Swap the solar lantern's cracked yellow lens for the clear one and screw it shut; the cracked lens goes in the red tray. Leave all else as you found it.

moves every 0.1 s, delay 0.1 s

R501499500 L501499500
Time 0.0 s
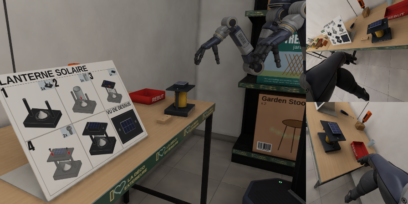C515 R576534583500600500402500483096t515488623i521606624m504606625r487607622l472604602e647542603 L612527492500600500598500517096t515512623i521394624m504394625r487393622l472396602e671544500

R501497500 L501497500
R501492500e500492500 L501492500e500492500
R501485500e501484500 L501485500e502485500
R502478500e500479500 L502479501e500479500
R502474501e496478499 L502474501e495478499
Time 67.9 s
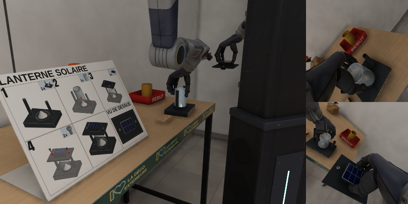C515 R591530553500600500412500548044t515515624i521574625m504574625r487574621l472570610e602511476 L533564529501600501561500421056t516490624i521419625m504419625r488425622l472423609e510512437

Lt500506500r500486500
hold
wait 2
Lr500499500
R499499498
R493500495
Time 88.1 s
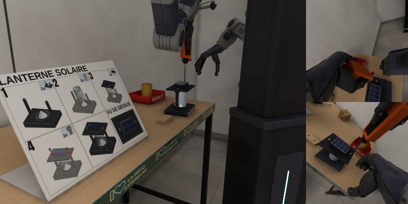C515 R566542541500600499408501539066t515506624i521587625m504587625r487588622l472590609e598516462 L538511542501600500525499403036t517480625i521429626m505430625r488435621l472433609e513500456

L500504498
L499505498
L499505498
L499506498
L499508498
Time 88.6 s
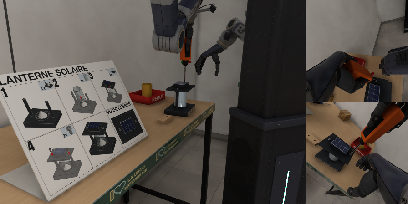C515 R566542540500600499408501539066t515506624i521587625m504587625r487588622l472590609e598516462 L538514542501600501525500403036t515480624i521429625m505429625r488435621l472433609e512501455

L499509498
hold
hold
hold
hold
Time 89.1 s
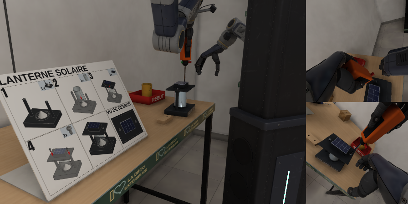C515 R566542540500600499408501539066t515506624i521587625m504587625r487588622l472590609e598516462 L538514542501600501525501403036t515480624i521429625m504429625r488435621l472433609e512501455

hold
hold
hold
hold
hold
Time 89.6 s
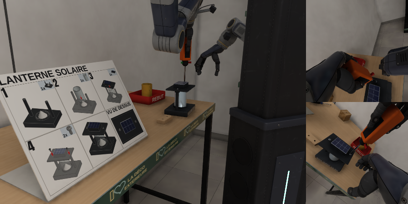C515 R566542540500600499408501539066t515506624i521587625m504587625r487588622l472590609e598516463 L538514542501600501525500403036t515480624i521429625m504429625r488435621l472433609e512501455

L499508497
hold
hold
hold
hold
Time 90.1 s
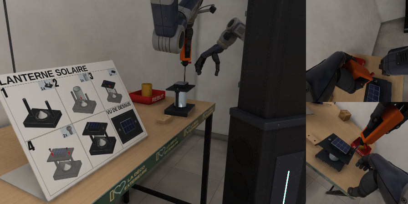C515 R566542540500600499408501539066t515506624i521587625m504587625r487588622l472590609e598516462 L538514542501600501525500403036t515480624i521429625m504429625r488435621l472433609e512501455

hold
hold
hold
hold
L499507498t503468490
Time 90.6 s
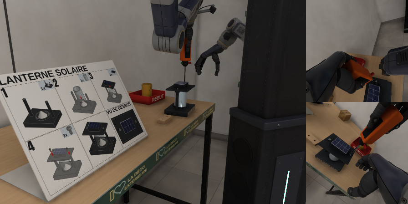C515 R566542540500600499408501539066t515506624i521587625m504587625r487588622l472590609e598516462 L538514542501600501525500403036t515480624i521429625m504429625r488435621l472433609e512501455

hold
L499507497
hold
hold
L499507498
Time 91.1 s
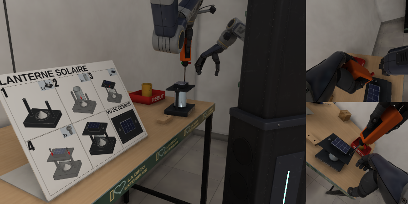C515 R566542540500600499408501539066t515506624i521587625m504587625r487588622l472590609e598516462 L538515542501600501525500403036t515480624i521429625m504429625r488435621l472433609e512501455

hold
hold
L500507497
hold
L499507497
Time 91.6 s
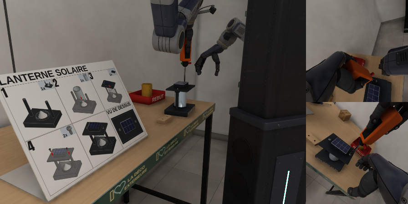C515 R566542540500600499408501539066t515506624i521587625m504587625r487588622l472590609e598516462 L538515542501600501525500403036t515480624i521429625m504429625r488435621l472433609e512501455

hold
hold
hold
L499507498
hold
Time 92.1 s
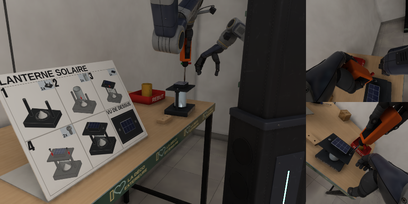C515 R566542540500600499408501539066t515506624i521587625m504587625r487588622l472590609e598516462 L538515542501600501525500403036t516480624i521429625m504430625r488435621l472433609e512501455

Lt500468491
hold
Lt497468491m500509497
L500507497
Lt492468490i501521494
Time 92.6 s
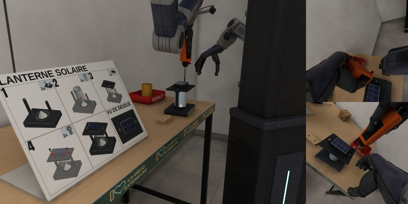C515 R566542540500600499408501539066t515506624i521587625m504587625r487588622l472590609e598516463 L538515542501600501526500404035t523480624i520428625m504432625r488435621l472433609e512501455

L500507498t488468490i502522494m501506498
Lt484468489i502522493
L501507499t481468489m501504498
Lt480467489i502521494m500504499
hold
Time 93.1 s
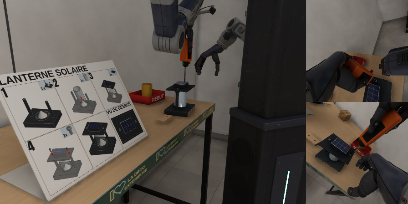C515 R566542540500600499408501539066t515506624i521587625m504587625r487588622l472590609e598516463 L538515542501600501528500404034t527480624i519428625m504434624r488435621l472433609e512501455

hold
L500507498499501501500
L500506498499497501500
L500505498499492500500t480468489m501505498
L500503498499488500500
L499502498499486501500
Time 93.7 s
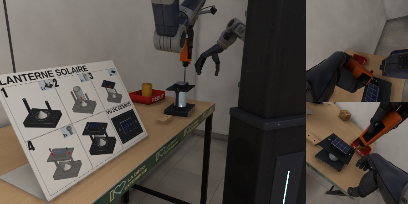C515 R566542540500600499408501539066t515506624i521587625m504587625r487588622l472590609e598516463 L538515542501600501536500407034t524479624i520428625m504432625r488435621l472433609e514500455

L498500498499484501500
L498499498500484500500
L498498497500484500500t488469489i500521494m501510497
L499497497500485500500
L499497498500487500500t494470490i499520494m500512496
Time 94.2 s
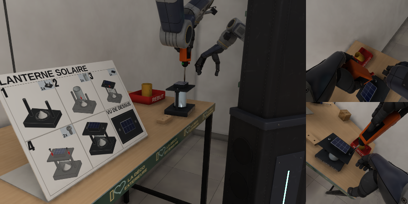C515 R566542541500600499408501539066t515506624i521587625m504587625r487588622l472590609e598516462 L538515542501600500564500423036t512479624i523428625m505428625r488435622l472433609e519496458

L499496497500488500500
L499496497500489500500t500470491i498518495
L500496498500491500500t503470491
L500495498500494500500t506470492m499514496
L500496497500497500500t509470492
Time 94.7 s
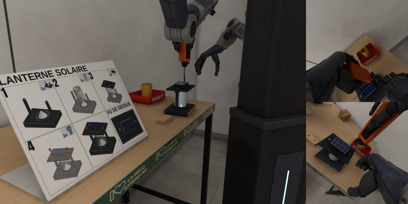C515 R566542541500600499408501539066t515506624i521587625m504587625r487588622l472590609e598516462 L538515542501600500580500440035t504479623i523431625m505427625r488435622l472433609e523492461

hold
Lt510469491
hold
Lt510468491r499500500
hold
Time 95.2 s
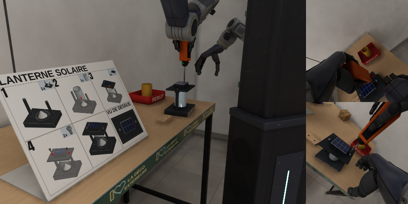C515 R566542541500600499408501539066t515506624i521587625m504587625r487588622l472590609e598516462 L538514541500600500582500443036t508480624i522430625m505428625r488435621l472433609e523491461

L499494498
L499487498
L498478498
L496471497500502500500
R495498498t500492500i500508500m500509500r500508500l500506498 L489474495500506500500t507467490i499518494m500511496r501500500
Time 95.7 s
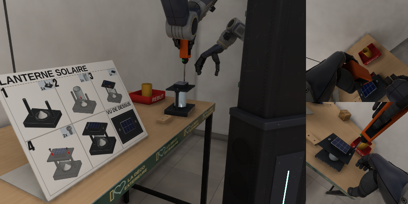C515 R566542541500600499408501539066t515506624i521587625m504587625r487588622l472590609e598516462 L538510541500600500582500443036t512480624i522430625m505429625r487435621l472433609e524490463

R489496497498501501500t500488500i500512500m500512500r500511500l500509496 L478485491500512500500
R478492495494502503500r500510500l500508497 L470495487500517500500
R465489492491502505500 L468498486500518500500
R456487491489502506500 L468499487500518500500
R454486491488503507500 L469498487500518500500
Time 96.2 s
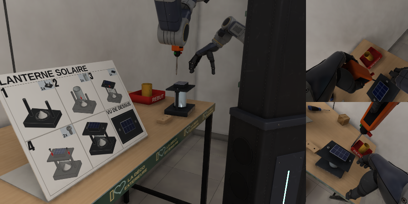C515 R557539539495599491409500541090t515494624i521599625m504599625r487599622l472599605e596515465 L526503537500600500566500425036t515480625i523429625m505429625r488435621l472433609e515497459

R454486491487503507500 L469498487500518500500
R454486491487503507500 L469498487500518500500
R453486490488503507500 L469499487500518500500
R453486490488503507500 L469499487500518500500
R454486491488503507500 L469499487500518500500t506467490
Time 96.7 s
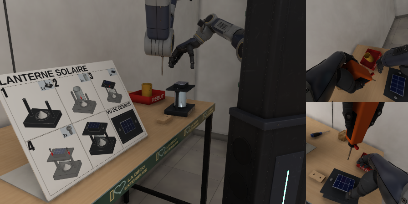C515 R531532534482593468411498546090t515494624i521599625m504599625r487600622l472599605e589511473 L509503532501600500537500407036t515480624i523429625m505429625r488435621l472433609e504504452

R454486491488503507500 L469498487500518500500
R454487490488504508500 L469498487500518500500
R454487490488504508500 L470499487500519500500
R454487490488503507500 L470498487500519500500
R454486491488503507500 L470498487500518500500
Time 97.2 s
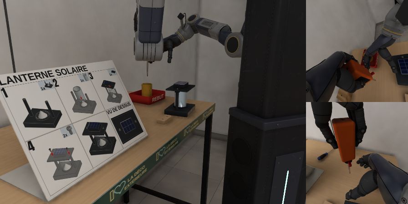C515 R504524530468580450414498551090t515494624i521599625m504599625r487600622l472599605e580506478 L492503526501600500503500400036t517480625i523429625m505429625r488435621l472433609e495507447

R454487491488503507500 L469499487500518501500
R455487490488503507500 L469499488500518501500
R455487490488504507500 L470498488500518500500
R457488491488504507500 L470498487500518500500
R464490492490503506500 L471498487500518500500
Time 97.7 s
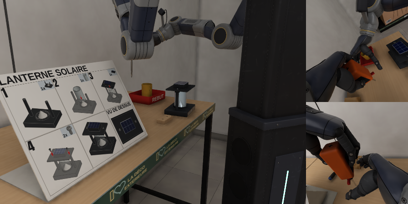C515 R478517525455561435417499556090t515494624i521599625m504599625r487600622l472599605e568499482 L475503520500600500469500405036t517480625i523429625m505429625r488435621l472433609e486506447

R476492494493502504500 L472498488500518500500
R488495496496501502500 L476498490500515500500
R497497498499501501500 L484498492500510500500
R501499499 L493498495500506501500t502467490i498520494m499510497
hold
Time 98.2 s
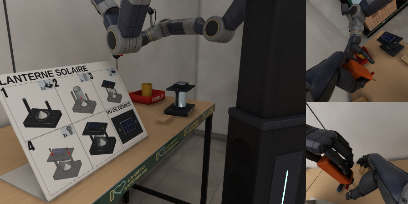C515 R465513523450550430419501558090t515494624i521599625m504599625r487600622l472599605e562494484 L460503515501600500443500418036t517480625i523429625m505430625r488435621l472433609e477502449

L501498499
hold
hold
hold
hold
R503498499 L504498500
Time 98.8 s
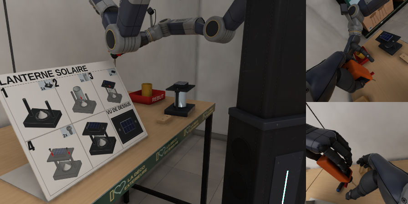C515 R465513523450551430419501559090t515494624i521599625m504599625r487600622l472599605e562494484 L459503514500600500442500419036t516480625i522429625m504430625r488435621l472433609e476501449

R504498499
hold
hold
hold
R500503493500499501500 L507498496
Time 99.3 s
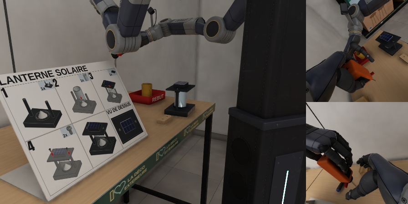C515 R466513523450551430419500559090t515494624i521599625m504599625r487600622l472599605e562494483 L460503515500600500442500419036t516480625i522429625m504430625r488435621l472433609e476501449

R500506486500497501500 L512498493t501467490
R500510479500495500500 L515498492
R498511478500495500500 L514497492
R494508485500496500500 L509498494
R491504495
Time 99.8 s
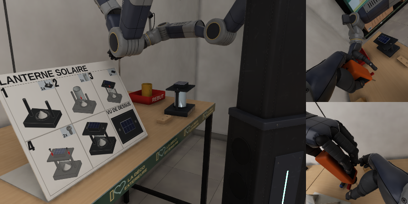C515 R464518515454550427415500553090t515494624i521599625m504599625r487600622l472599605e562496481 L465502511500600500442500419036t515480625i522429625m504429625r488435621l472433609e479503448

R489500502500499500500
R490499504
R493498504t501502500 L502498500
R497498503t502504501 Lt505468490
R504497499
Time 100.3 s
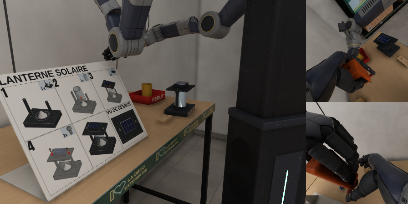C515 R459519516456550426414501551094t513490623i521599625m504599625r487600622l472599605e557490484 L465503512499600500442500419036t513480624i522429625m504429625r488435621l472433609e479504447

R511498494t503506502
R514499491t503506502
R514500491t502505501
R510500494t500501500
Rt499498499
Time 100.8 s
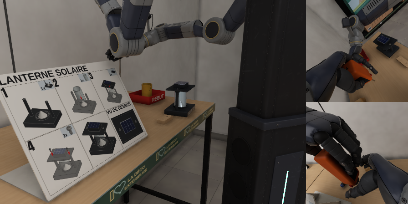C515 R463519513455550426415500552087t516497625i521599625m504599625r487600622l472599605e561495481 L465503511500600500442500419036t515480625i522429625m504429625r488435621l472433609e479504447

L501498499
hold
R502498500 L501498498
R505495503 L497499496500497500500
R508492508 L490500492500494500500
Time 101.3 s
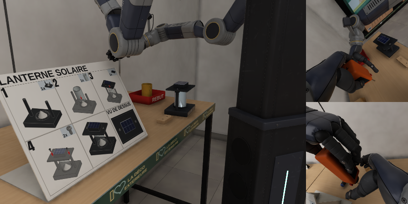C515 R464519514455550426414500552089t515495624i521599625m504599625r487600622l472599605e561496480 L465503511500600500442500419036t515480625i522429625m504429625r488435621l472433609e479504447

R513487515 L481501486500489500500
R516484520 L474503481500484499500
R514486517 L470503479500482499500
R511490512 L468503479500482500500
R512490509502501498500 L468503479500482500500
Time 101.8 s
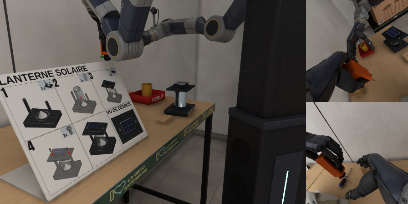C515 R470512522455550426414500552089t515495624i521599625m504599625r487600622l472599605e562493485 L452505503501600500465500406036t515480625i522429625m504429625r488435621l472433609e478506442

R516488509505502496500 L469504480500481500500
R525481513509504493500 L471503484500481500500
R533474518512505490500 L472503488500482500500t505468490m501510497
R537471521513505489500 L474503493500482500500
R538471522513505488500 L476503498500482500500
